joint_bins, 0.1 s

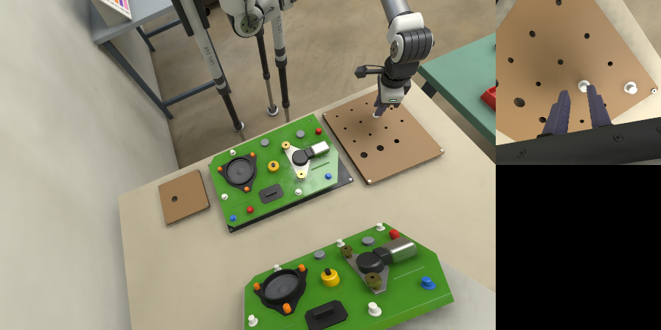R joints -85 98 91 106 82 87 101, 654 254 49, 0 -1 -100, -85 52 -1, 25. Torso joints 627. Base. Camera 964 -179 705, -44 -2 -90, 37 91 -20

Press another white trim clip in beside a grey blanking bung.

127 127 129 127 129 127 130 57 128 128 128 128
